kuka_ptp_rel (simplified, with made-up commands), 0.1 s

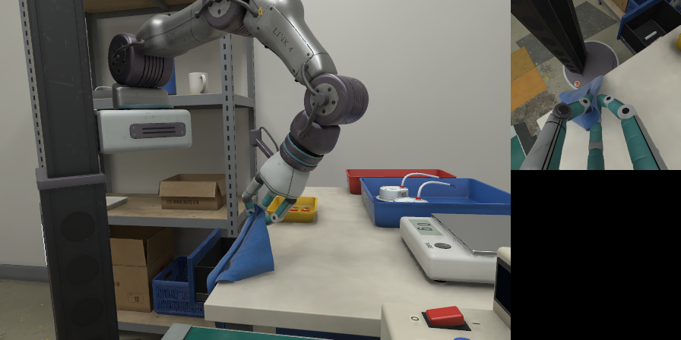R joints 75 74 67 77 -55, 144 -305 832, -17 60 -78, 91 -22 -36, 0, tips 0 -8 124, 6 4 124, -5 3 124. Torso joints 666. Camera -153 -757 987, 54 83 -14, 83 -55 -3

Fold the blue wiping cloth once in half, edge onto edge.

PTP_REL {A1 0.01, A2 0.71, A3 -0.62, A4 -0.20, A5 4.19}
GRIP(49.9)
